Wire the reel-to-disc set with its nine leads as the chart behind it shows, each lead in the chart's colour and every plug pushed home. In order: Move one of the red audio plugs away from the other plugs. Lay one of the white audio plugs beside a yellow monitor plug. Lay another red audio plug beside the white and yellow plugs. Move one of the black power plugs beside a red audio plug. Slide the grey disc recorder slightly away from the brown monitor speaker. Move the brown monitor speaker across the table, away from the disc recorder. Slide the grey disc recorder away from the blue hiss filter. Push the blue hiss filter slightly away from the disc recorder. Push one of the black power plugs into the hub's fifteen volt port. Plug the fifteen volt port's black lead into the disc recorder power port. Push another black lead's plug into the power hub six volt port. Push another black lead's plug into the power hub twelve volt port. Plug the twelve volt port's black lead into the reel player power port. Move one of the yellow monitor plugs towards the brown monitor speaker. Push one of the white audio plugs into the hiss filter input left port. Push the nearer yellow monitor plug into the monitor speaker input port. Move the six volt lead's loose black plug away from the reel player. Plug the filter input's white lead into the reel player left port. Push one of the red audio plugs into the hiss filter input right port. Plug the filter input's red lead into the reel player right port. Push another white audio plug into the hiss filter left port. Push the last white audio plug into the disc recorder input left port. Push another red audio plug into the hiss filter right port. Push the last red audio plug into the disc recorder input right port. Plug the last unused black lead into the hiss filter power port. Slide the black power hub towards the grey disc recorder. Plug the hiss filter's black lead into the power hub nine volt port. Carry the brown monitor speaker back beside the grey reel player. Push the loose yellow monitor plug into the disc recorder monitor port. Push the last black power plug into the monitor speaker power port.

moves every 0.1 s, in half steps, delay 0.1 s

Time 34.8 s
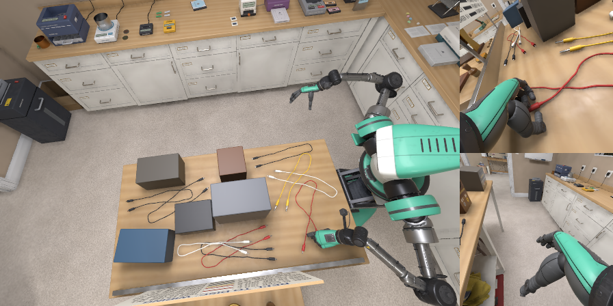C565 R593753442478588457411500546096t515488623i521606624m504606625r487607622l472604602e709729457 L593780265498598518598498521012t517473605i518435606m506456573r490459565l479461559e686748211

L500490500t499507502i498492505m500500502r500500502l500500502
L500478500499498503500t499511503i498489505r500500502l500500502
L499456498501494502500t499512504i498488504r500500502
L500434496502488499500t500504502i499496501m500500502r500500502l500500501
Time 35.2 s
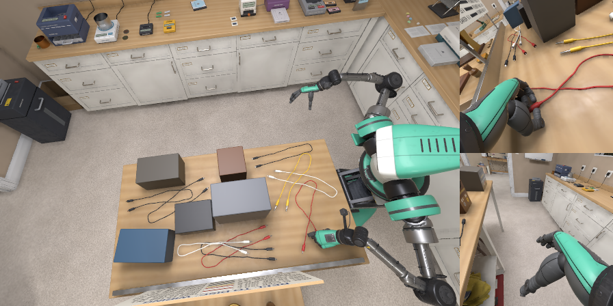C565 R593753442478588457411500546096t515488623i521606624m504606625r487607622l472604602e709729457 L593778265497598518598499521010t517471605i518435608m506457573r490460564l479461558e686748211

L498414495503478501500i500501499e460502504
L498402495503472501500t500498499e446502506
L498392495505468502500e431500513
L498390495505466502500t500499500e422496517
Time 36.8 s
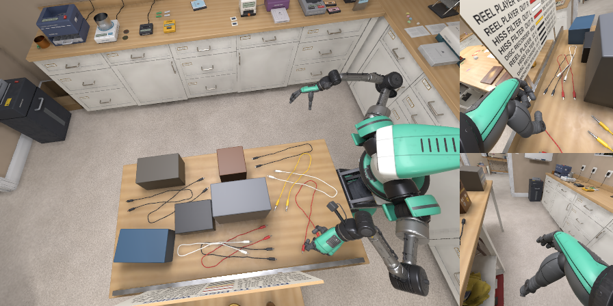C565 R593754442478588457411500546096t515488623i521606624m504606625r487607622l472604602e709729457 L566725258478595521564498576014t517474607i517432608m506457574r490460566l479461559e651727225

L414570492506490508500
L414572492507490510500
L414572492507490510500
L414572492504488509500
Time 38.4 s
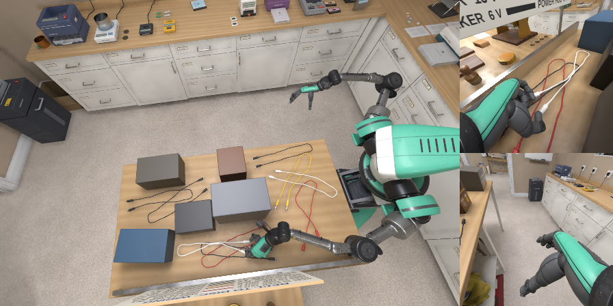C565 R593753442478588457411500546096t515488623i521606624m504606625r487607622l472604602e709729457 L510772252457588522544499590014t517474607i517432608m506457574r490460566l479461559e625744249

L497504508
L492508517
L489514525
L489518525
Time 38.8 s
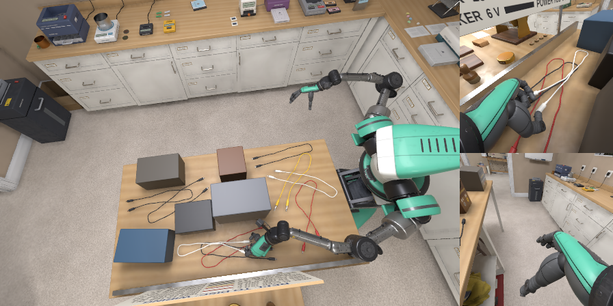C565 R593753442478588457411500546096t515488623i521606624m504606625r487607622l472604602e709729457 L509773254457587523544498590014t517474607i517432608m506457574r490460566l479461559e625744250

L492516517
L495514504
L498512495
L496510491
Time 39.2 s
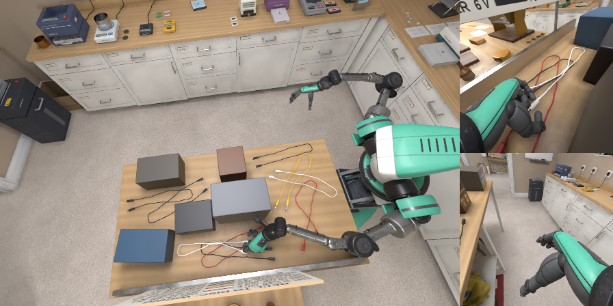C565 R593753442478588457411500546096t515488623i521606624m504606625r487607622l472604602e709729457 L507776257457587523544498590014t517474607i517432608m506457574r490460566l479461559e623745253

L496510491
L495510493
L498512495
L498514496
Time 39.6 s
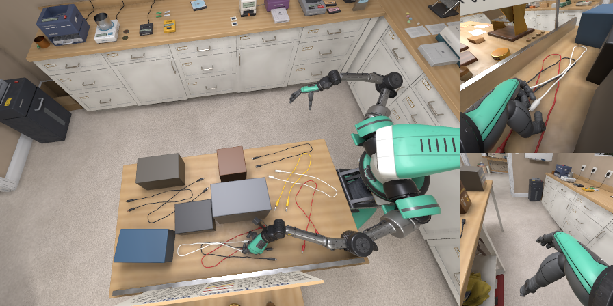C565 R593753442478588457411500546096t515488623i521606624m504606625r487607622l472604602e709729457 L506779255457587523544499590014t517474607i517432607m506457574r490460566l479461559e623746254

hold
L499510498
Li500500501
hold
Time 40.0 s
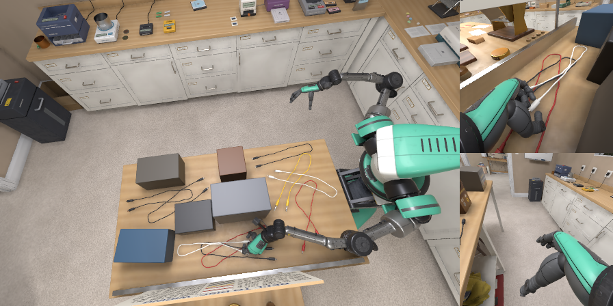C565 R593753442478588457411500546096t515488623i521606624m504606625r487607622l472604602e709729457 L506779255456587522544499590014t517474607i517433607m506457574r490460566l479461559e623747254

hold
hold
Lr500500501
hold
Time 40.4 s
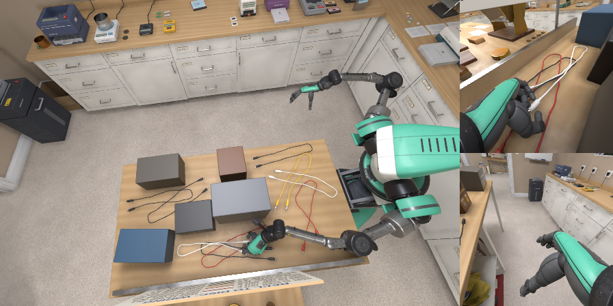C565 R593753442478588457411500546096t515488623i521606624m504606625r487607622l472604602e709729457 L506779255456587522544499590014t517474607i517433608m506457574r490460566l479461559e623747254

L499506498499502494500
L499504498497502488500
L497504499495500485500i499499501
L497504499493500484500
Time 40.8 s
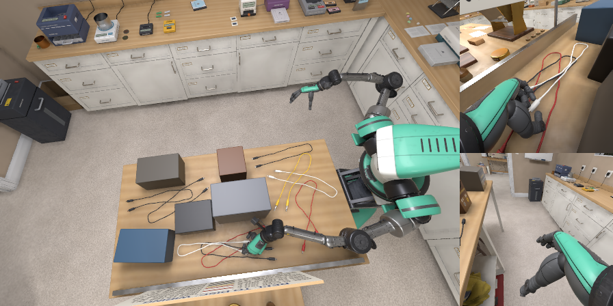C565 R593753442478588457411500546096t515488623i521606624m504606625r487607622l472604602e709729457 L506779255461590521545499589013t517474607i518434607m506457574r490460566l479461559e622746257

L500506500494500487500i499498501
L500510500497500493500i499497501
hold
hold
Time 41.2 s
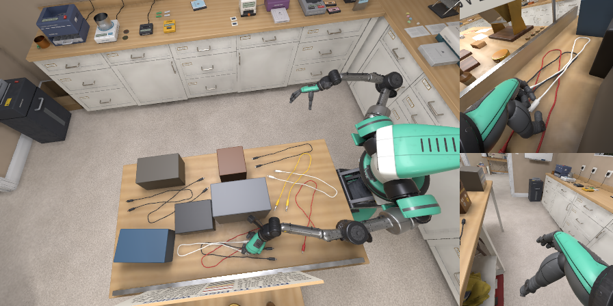C565 R593753442478588457411500546096t515488623i521606624m504606625r487607622l472604602e709729457 L506779255467593517545499590014t517474607i517433607m506457574r490460567l479461559e619743265

L499508498501500497500
hold
hold
L499506498t501497500i500501501
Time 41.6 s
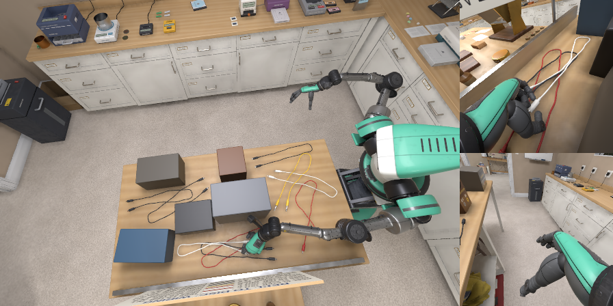C565 R593753442478588457411500546096t515488623i521606624m504606625r487607622l472604602e709729457 L506779255468593517545499589014t517474607i517433607m506457574r490460567l479461559e619743266

L499502498t500495500i500504501
L500502500t500495500i500504501
Li501505500
Li501506500
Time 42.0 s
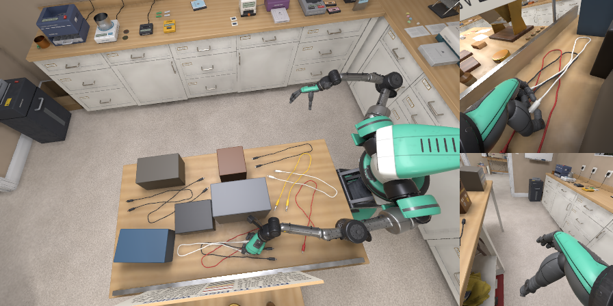C565 R593753442478588457411500546096t515488623i521606624m504606625r487607622l472604602e709729457 L506779254468593517544499590008t517469607i517436608m506457574r490460567l479461559e619743266

Lt500498500
Li500506499
Lt500497500i500501499
L502502504t501495497i501508496m500500499r500500498l500500499
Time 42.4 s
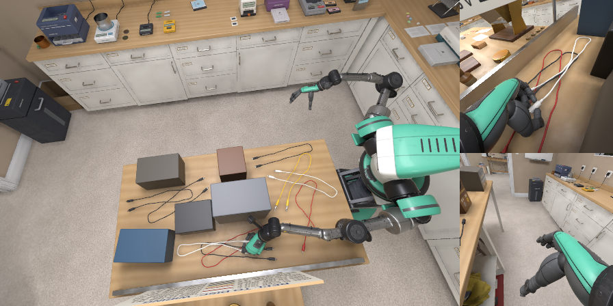C565 R593753442478588457411500546096t515488623i521606624m504606625r487607622l472604602e709729457 L506779254468593517544499590004t517467607i518439609m506457574r490460567l479461559e619743266

L501498502t502488493i503514492m500500497r500500497l500500497
L501492502t502484490i504518489l501500497
L499486503i503517490m500500497r500500497
L501484502t502484491m500500497r500500497l501499498
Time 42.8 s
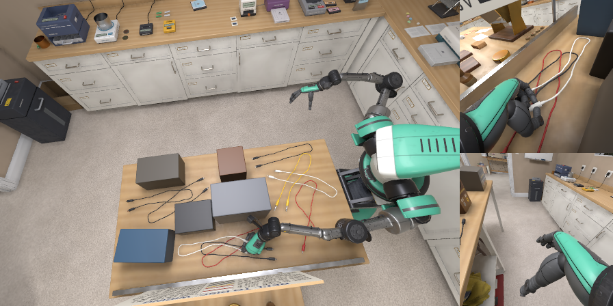C565 R593753442478588457411500546096t515488623i521606624m504606625r487607622l472604602e709729457 L506778255468593517545498590000t518465605i519442607m506457572r490460564l479461557e618742266

L502488499t502488494i503513493m500500497l501500498
Lt501493496i501509495m500500497r500500497l500500498
Lt501495497i502507496m500500497l500500498
Lm500500497r500499497l500500498
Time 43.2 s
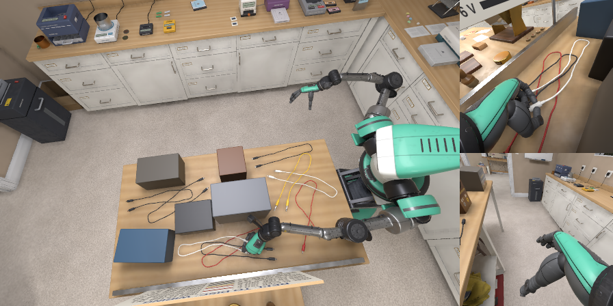C565 R593753442478588457411500546096t515488623i521606624m504606625r487607622l472604602e709729457 L506776255468593517545498589000t518465606i518443608m506456568r490460560l479460554e618741267

L500498500m500500497r500499497l500499498
hold
Lt501491496i501509495m500499498r500499498l500499499
Lm500499498l500499499
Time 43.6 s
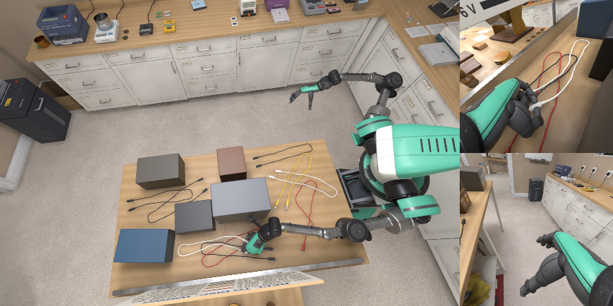C565 R593753442478588457411500546096t515488623i521606624m504606625r487607622l472604602e709729457 L506776255468593517545498590000t518465606i519443608m506456564r490459557l479459552e618741267

Li501510495r499499499
Lm500499499r499499499
Lr500498499
hold
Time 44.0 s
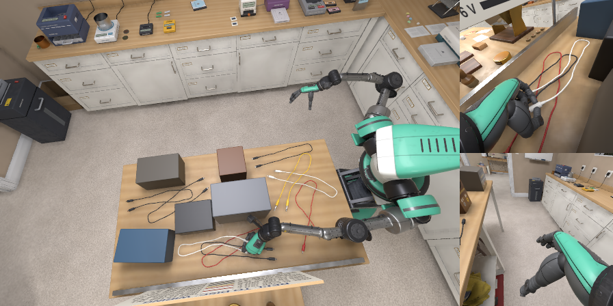C565 R593753442478588457411500546096t515488623i521606624m504606625r487607622l472604602e709729457 L506776255468593517545498590001t518465606i518443608m506455563r490458556l478458551e618741267

hold
hold
L505498498501504502500
L515494495502508505500
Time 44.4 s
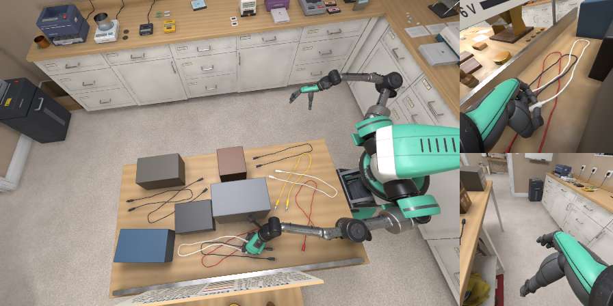C565 R593753442478588457411500546096t515488623i521606624m504606625r487607622l472604602e709729457 L506776255468593518545498589001t518465606i518443608m506455563r490457556l478458551e619741265

L526490489506514508500t501489495i502511494
L532488488506518508500t501488494i502511493e540510408
L528488490505516507500t502486493i503513492
L522490495504512505500t502485491i503515490
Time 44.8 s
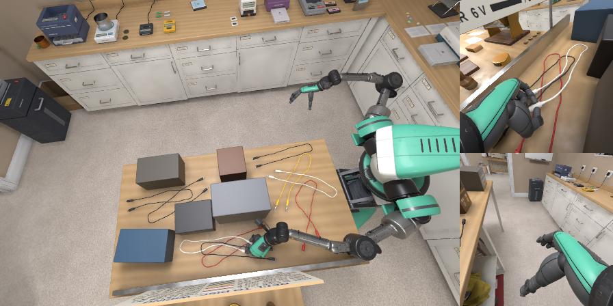C565 R593753442478588457411500546096t515488623i521606624m504606625r487607622l472604602e709729457 L512774253465591524554499584001t518465606i518443608m506455563r490457556l478458551e626744248

L510494498503506503500t502484491
L504498498t502486492i503514491
Lt501491495i501510494m500500499l500499499
Lt501492496i501508495
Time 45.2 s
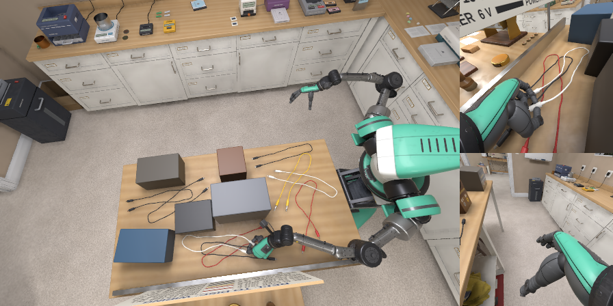C565 R593753442478588457411500546096t515488623i521606624m504606625r487607622l472604602e709729457 L513773253464590526557498582001t518465606i519443608m506455563r490457556l478458551e628744245

hold
Lm500500501
hold
hold
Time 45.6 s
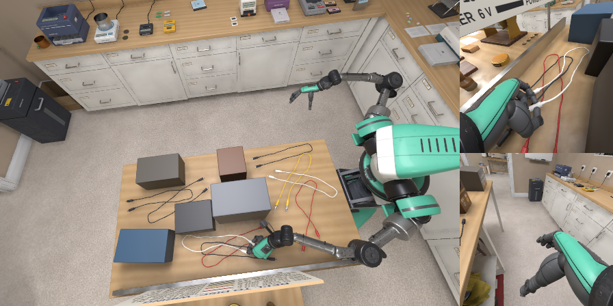C565 R593753442478588457411500546096t515488623i521606624m504606625r487607622l472604602e709729457 L513773253465590526557498582001t518465606i519443608m506455562r490457556l478457550e628744245

L510490502500502500500
L521478504500504500500
L538458503500508500500
L550444504500510500500
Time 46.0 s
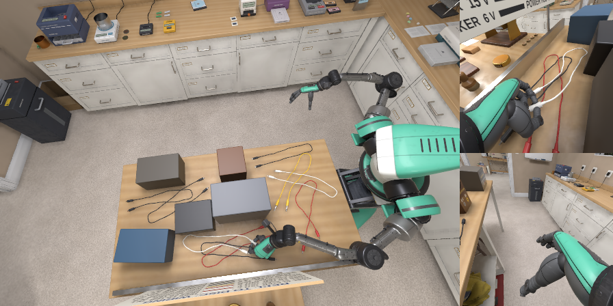C565 R593753442478588457411500546096t515488623i521606624m504606625r487607622l472604602e709729457 L516771253465590527558498581001t518465606i519443608m506455563r490457556l478457550e629744243

L558438503500512500500t501491495i501509494l500501501
L558442503500512500500t502489494i502511493
L548458499500510500500t502487493i502513492
L532474499502508499500t502485492i501514491
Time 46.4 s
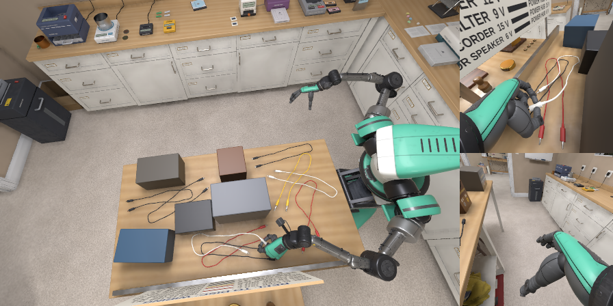C565 R593753442478588457411500546096t515488623i521606624m504606625r487607622l472604602e709729457 L527759254466590529564499577001t518465606i523443608m506455563r490457556l478458551e636742234

L517488499t503483490i499516489
L506494499499502498500i500516489
hold
Li503515490
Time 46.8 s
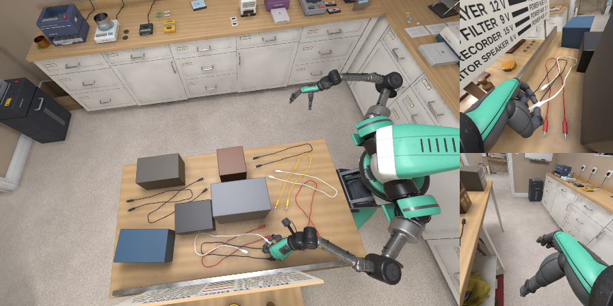C565 R593753442478588457411500546096t515488623i521606624m504606625r487607622l472604602e709729457 L530756254468590530566499575001t518465606i519443608m506455563r490457556l478458551e639741231

hold
hold
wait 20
L501510508
L502526514
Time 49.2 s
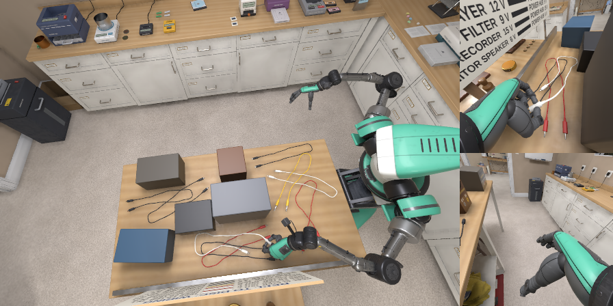C565 R593753442478588457411500546096t515488623i521606624m504606625r487607622l472604602e709729457 L530757254468590530566499575001t518465606i519443608m506455563r490457556l478458551e639741231

L506554515500502500500
L511572510
L514566507500502500500
L512548503502502499500
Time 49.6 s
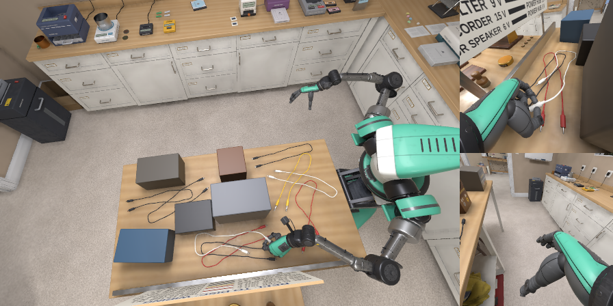C565 R593753442478588457411500546096t515488623i521606624m504606625r487607622l472604602e709729457 L532768257468590530567499574001t518465606i519443608m506455563r490457556l478458551e642747229

L507524501
hold
hold
L511500504500504500500
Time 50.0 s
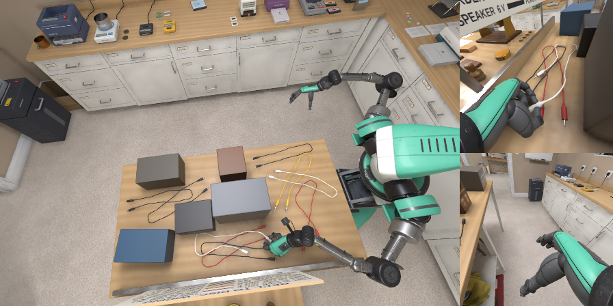C565 R593753442478588457411500546096t515488623i521606624m504606625r487607622l472604602e709729457 L533773257469590531567498574001t518465606i519443608m506455563r490457556l478458551e643748228

L526500510500508500500
L547498519500514500500e534496474
L563498525500520500500e545496467
L572498530500524500500t503483490i503516489e549498468
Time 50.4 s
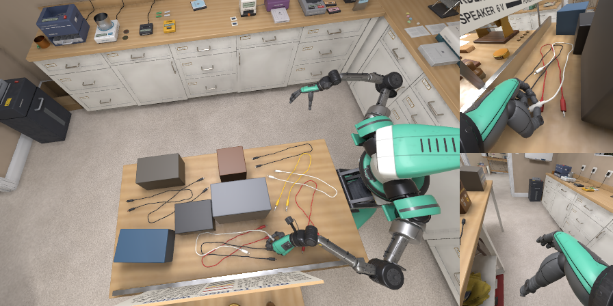C565 R593753442478588457411500546096t515488623i521606624m504606625r487607622l472604602e709729457 L538773259470590532571498570001t518465606i519443608m506455563r490457556l478458551e646748225

L572502530499526498500t503482489i503517488e552502469
L567500528500530500500e553498470
L562504523500532500500t503482489
L554504518502534499500
